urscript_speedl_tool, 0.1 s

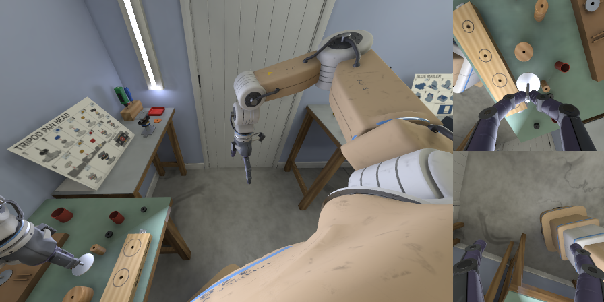R 56 457 394, 0 100 0, 37 0 -93, 126, tips 0 -74 146, 0 74 147. L -395 462 90, -1 100 -1, -93 -1 37, 1, tips 0 8 146, 0 -9 146. Base. Camera 615, 0 69 73, 100 0 0

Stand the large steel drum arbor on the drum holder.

speedl(in_tool([0.004, -0.002, 0.001, 0.00, 0.00, 0.00]), a=5) # right
rq_move(0) # right
set_thumb([0.000, 0.000, 0.000]) # right
set_index([0.000, 0.000, 0.000]) # right
speedl(in_tool([-0.203, -0.137, 0.010, -0.07, -0.02, -0.10]), a=5) # left
rq_move(254) # left
set_thumb([0.000, 0.000, 0.000]) # left
set_index([0.000, 0.000, 0.000]) # left
set_base([0.000, 0.000, 0.00])
